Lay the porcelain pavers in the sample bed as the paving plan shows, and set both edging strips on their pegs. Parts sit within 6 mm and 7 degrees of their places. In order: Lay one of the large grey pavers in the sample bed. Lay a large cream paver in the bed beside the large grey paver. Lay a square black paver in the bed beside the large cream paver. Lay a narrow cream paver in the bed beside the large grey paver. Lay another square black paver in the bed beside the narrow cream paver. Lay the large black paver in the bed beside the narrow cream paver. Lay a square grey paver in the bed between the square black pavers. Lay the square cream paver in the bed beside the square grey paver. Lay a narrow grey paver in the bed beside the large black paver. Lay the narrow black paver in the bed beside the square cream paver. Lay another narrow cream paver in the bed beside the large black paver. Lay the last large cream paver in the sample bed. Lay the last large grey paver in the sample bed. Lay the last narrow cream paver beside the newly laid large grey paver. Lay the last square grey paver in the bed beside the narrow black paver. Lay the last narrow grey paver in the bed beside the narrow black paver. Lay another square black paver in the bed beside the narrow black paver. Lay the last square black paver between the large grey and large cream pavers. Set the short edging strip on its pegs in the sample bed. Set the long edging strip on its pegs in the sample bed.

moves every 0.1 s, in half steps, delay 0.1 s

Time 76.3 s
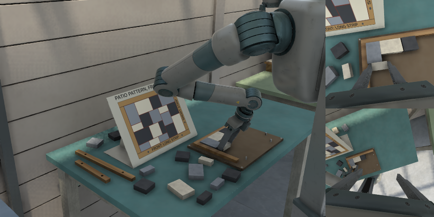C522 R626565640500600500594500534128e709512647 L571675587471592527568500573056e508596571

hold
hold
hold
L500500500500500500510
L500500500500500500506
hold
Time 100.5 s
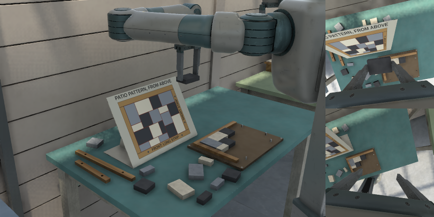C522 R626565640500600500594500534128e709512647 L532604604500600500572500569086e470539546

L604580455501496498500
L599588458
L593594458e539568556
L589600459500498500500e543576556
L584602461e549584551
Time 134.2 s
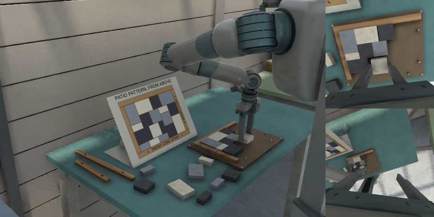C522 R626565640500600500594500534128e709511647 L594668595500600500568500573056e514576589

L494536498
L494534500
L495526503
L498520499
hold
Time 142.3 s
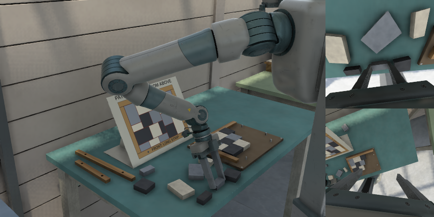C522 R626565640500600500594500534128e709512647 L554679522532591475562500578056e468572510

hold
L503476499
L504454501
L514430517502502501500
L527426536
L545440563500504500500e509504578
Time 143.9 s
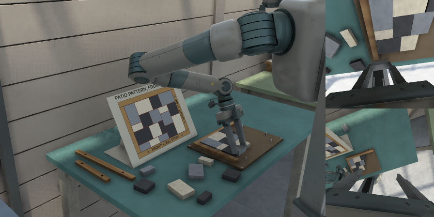C522 R626565640500600500594500534128e709512647 L583666564530591472568500574056e485579557

L530520543502502501500
L517516520
hold
hold
hold
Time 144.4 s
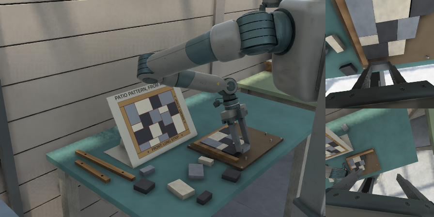C522 R626565640500600500594500534128e709511647 L589669571530591472568500573056e492582565

hold
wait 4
L497498497
hold
hold
hold
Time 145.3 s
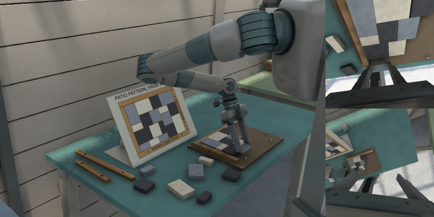C522 R626565640500600500594500534128e709512647 L588669571530591472568500573056e492581565

hold
L498512499
L496524499500498500500
L494534500
L494532500
L496526501
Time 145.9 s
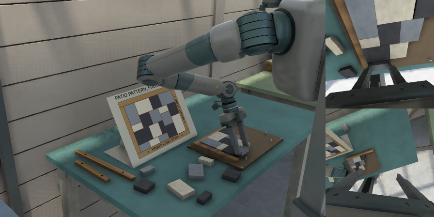C522 R626565640500600500594500534128e709512647 L587673572530591472568500573056e492583564

L498520499
L501512498
hold
hold
hold
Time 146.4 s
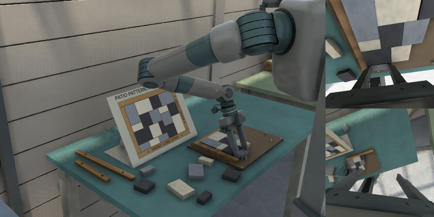C522 R626565640500600500594500534128e709511647 L587676572530591472568500573056e492585563

L498500499500500500510
L498500499500500500506
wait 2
L500500500501500503500
L500498500504500514500e515494526
L500496500509500526500
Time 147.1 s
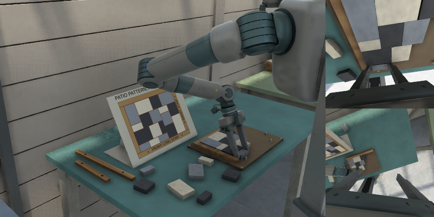C522 R626565640500600500594500534128e709512647 L587676572530591472568500573062e492585563

L500492500511502533500
L500490500512502535500
L501490498511504537500
L501490496513504538500
L503490499513506538500
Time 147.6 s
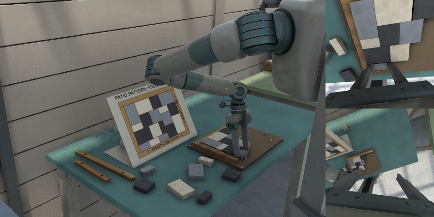C522 R626565640500600500594500534128e709512647 L587675572510597479568509573062e501585573

L501490498512506535500e576504560
L492494491509504526500e551500539
L486496483
L480498477
L482498478
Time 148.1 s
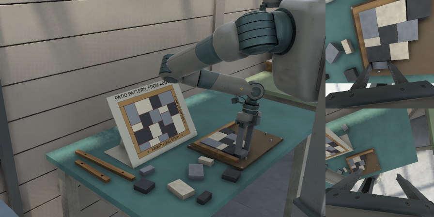C522 R627565640500600500594500534128e709511647 L586674571487598486567519572062e513586582

L486498483
hold
hold
hold
L502478501
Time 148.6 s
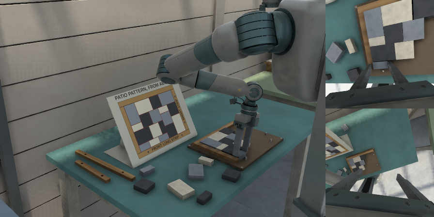C522 R626565640500600500594500534128e709511647 L584674568487598486567519572062e511587581

L504456501
L497446491498498493500
L484452472496496486511
L462470442493496477500e404470432
L443484415491494470500e376472389
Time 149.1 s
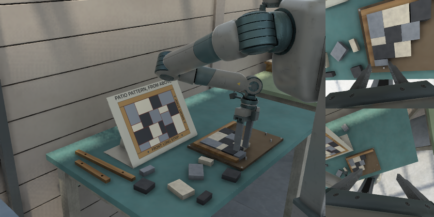C522 R626565640500600500594500534128e709511647 L584667567490598485567517572066e507583580

L430496396488494465500e360470351
L425500386489494463500e357460323
L425500386489496463500
L425498386489496463500
L426498389489496469500
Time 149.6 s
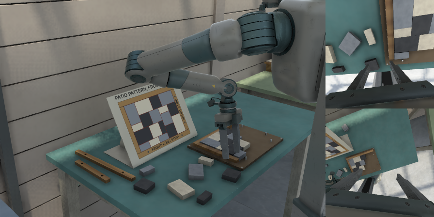C522 R626565640500600500594500534128e709512647 L570665547515596478567507574073e480576550

L424496388493498477500
L426494390496498486500
L424490390497500495500
L426492389
L431496386e498446340
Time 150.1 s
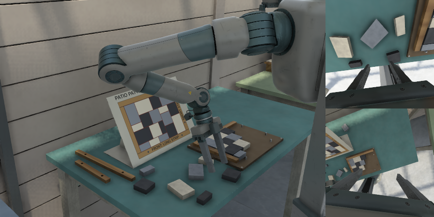C522 R626565640500600500594500534128e709512647 L553664524531591474566499575073e465563509

L441504389e508452354
L452512401
L466524428
L481530454
L492524479
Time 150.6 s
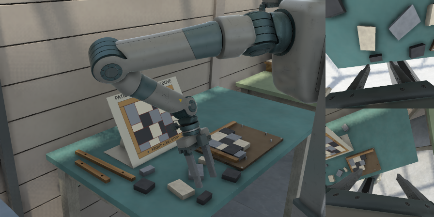C522 R626565639500600500594500534128e709512647 L541666503530591473566500575073e466553481

hold
hold
hold
hold
hold
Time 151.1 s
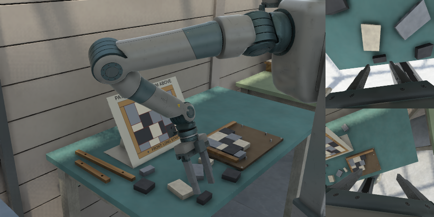C522 R626565640500600500594500534128e709512647 L539669500530591473566500575073e466553480

hold
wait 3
L504500501
hold
hold
hold
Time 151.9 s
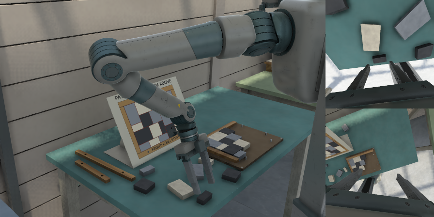C522 R626565640500600500594500534128e709512647 L539669500530591473566500575073e466553481

L506520502500498500500
L508540502500496500500
L508552502500496500500
L504548501
L502536501
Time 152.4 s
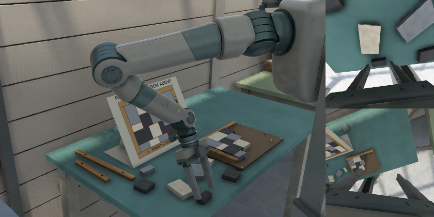C522 R626565640500600500594500534128e709512647 L540675501531591473565500576073e466557484

L502522501
L503510499
hold
hold
hold
L503498499500500500460
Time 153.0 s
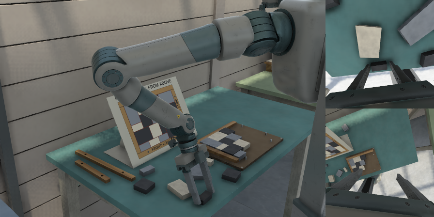C522 R626565640500600500594500534128e709512647 L540680501531591474565500576073e466560487

L503498499500500500460
L503498499500500500460
L503498499500500500490
L503498499500500500490
L503498499500500500490
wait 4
L504472501
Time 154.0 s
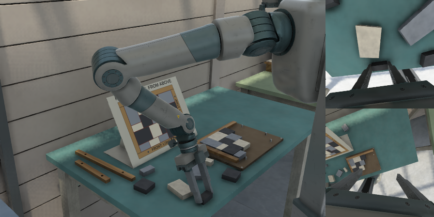C522 R626565640500600500594500534128e709512647 L540680501531591473565500576056e466560487

L507446504500506500500
L518426522500518500500
L534424544500534500500e492506552
L549444572500544500500e495542616
L559466592500548500500e502564666
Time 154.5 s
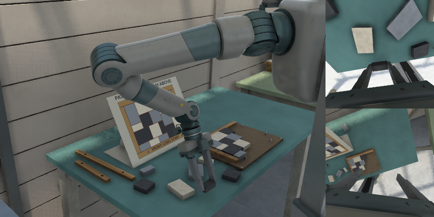C522 R626565639500600500594500534128e709512647 L543668505528591470573500568056e466558487

L566488603500548500500
L569494606500550500500
L570498604500550500500
L571498602500548500500
L569498601500548500500e580538691
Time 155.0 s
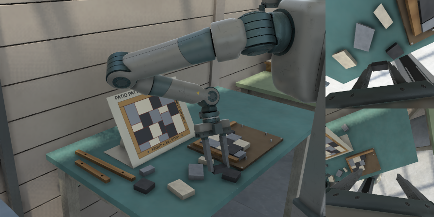C522 R626565640500600500594500534128e709512647 L556666527515591462593500537056e470572525

L569498601500548500500e588524681
L568498603502548501500e597514671
L570498604502548501500
L568498603502548501500
L567498605500550500500
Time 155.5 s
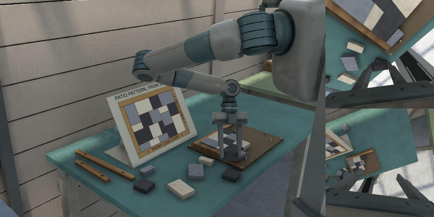C522 R626565640500600500594500534128e709512647 L571666549500591459600500502056e488579563

L568498603501548498500
L568498603501548498500
L566498603503548499500
L566498603502550501500e617480587
L566498603502550501500
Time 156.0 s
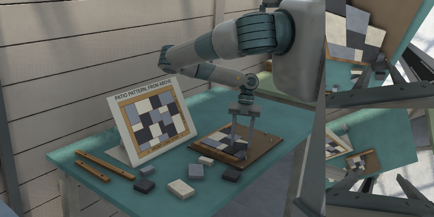C522 R626565640500600500594500534128e709512647 L585666572487591461594500467056e512578587

L566498603502548501500
L565502598502546501500
L559506592503544499500
L546514573503534499500
L531520549503520499500
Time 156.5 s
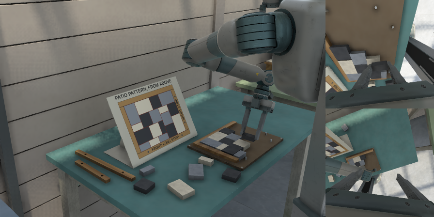C522 R627565640500600500594500534128e709512647 L599667593474591468577500437056e537574601

L515518526
hold
hold
L499498497500500500500
hold
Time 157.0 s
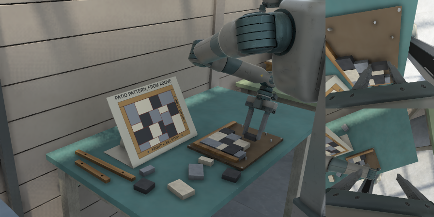C522 R626565640500600500594500534128e709512647 L602669598472592471574500432056e544575603

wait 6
L497498497
hold
hold
L497498495
hold
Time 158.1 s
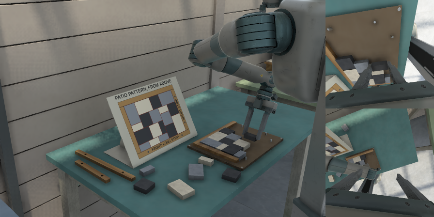C522 R626565640500600500594500534128e709512647 L602669598472591470574500432056e544575602

hold
L499498497
L499504497
L499514497497502501500
L497526495
L497530495
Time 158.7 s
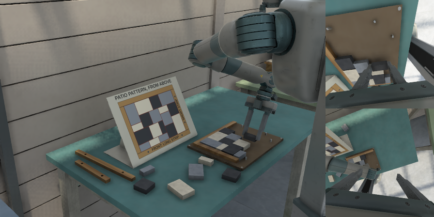C522 R626565640500600500594500534128e709512647 L602670598472591470573500432056e544576602

L496530492
L497524495503500499500
L497516495
L499508497
hold
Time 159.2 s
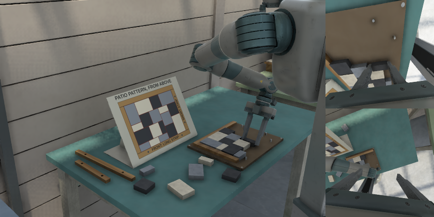C522 R626565640500600500594500534128e709512647 L601676597472591470573500432056e545579601

hold
L499498497
hold
L499498497500500500510
L499498497500500500506
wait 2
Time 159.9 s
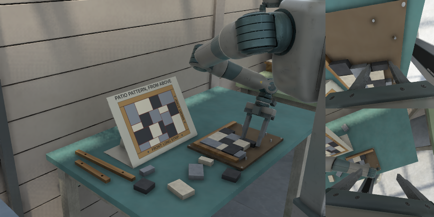C522 R626565640500600500594500534128e709512647 L601677597472591470573500432065e545580601

hold
L499498497511500497500
L499494497523500493500
L499492497533502489500
L499490497536502486500
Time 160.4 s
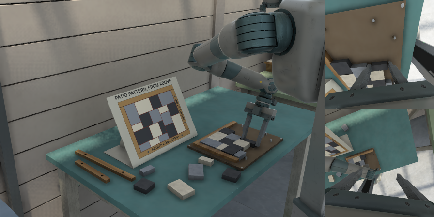C522 R627565640500600500594500534128e709512647 L601676597474594477573504432062e543579601

L499490497538502487500
L499490497538504487500
L499490496538504487500
L499490497535506488500
L493492502526504491500
